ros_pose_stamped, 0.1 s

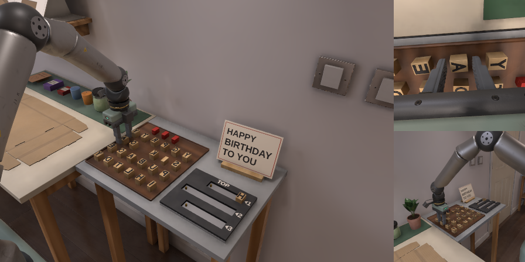R 583 227 30, 0 0 -100, 100 2 0, 38. Base. Camera 15 -483 645, 68 48 -56, 58 -81 2
pose: {position: {x: 0.5828, y: 0.2268, z: 0.0298}, orientation: {x: 0.702, y: 0.713, z: -0.001, w: 0.001}}
gripper: {position: 0.0379}
base: {forward: 0.0000, left: 0.0000, turn_left: 0.000}

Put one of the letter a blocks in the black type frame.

pose: {position: {x: 0.5828, y: 0.2268, z: 0.0278}, orientation: {x: 0.702, y: 0.713, z: -0.001, w: 0.001}}
base: {forward: 0.0000, left: -0.0002, turn_left: 0.000}
